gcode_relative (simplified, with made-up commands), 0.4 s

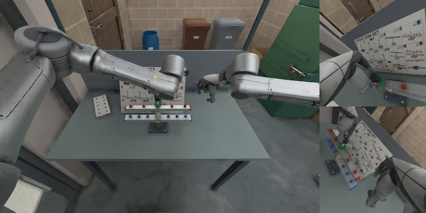R 620 -222 244, 1 0 -100, 89 46 1, 28, tips 15 20 122, 17 82 123, 6 47 80, -11 43 71. L 635 1 235, 0 0 -100, -81 -59 0, 18, tips 14 -25 134, 16 -71 136, 7 -48 68, -11 -46 60. Base. Head -1 45. Camera 138 -3 662, 71 -1 -71, -1 -100 0

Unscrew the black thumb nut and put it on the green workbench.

T1 G91 G1 X0.0 Y0.0 Z0.0 A0.0 B0.0 C0.0 S28.5
T2 G91 G1 X-0.6 Y3.6 Z-0.5 A0.0 B0.0 C-0.2 S3.3
